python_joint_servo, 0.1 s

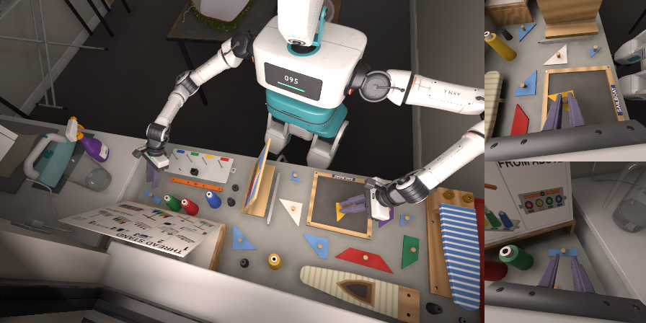R joints 43 48 -35 89 -140 74 35, 632 -401 79, 56 -12 -82, -21 -98 0, 30. L joints 37 100 -59 123 -67 47 -57, 345 323 76, 20 -48 -86, -92 -38 0, 14. Torso joints 352. Base. Camera 707 268 1013, -32 -35 -88, -53 84 -14
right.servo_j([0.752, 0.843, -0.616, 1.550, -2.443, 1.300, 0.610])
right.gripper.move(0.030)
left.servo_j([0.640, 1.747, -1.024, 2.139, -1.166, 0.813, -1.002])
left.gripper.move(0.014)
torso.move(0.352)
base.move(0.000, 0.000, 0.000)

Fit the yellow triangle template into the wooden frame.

left.servo_j([0.645, 1.751, -1.045, 2.087, -1.081, 0.888, -1.216])
left.gripper.move(0.007)
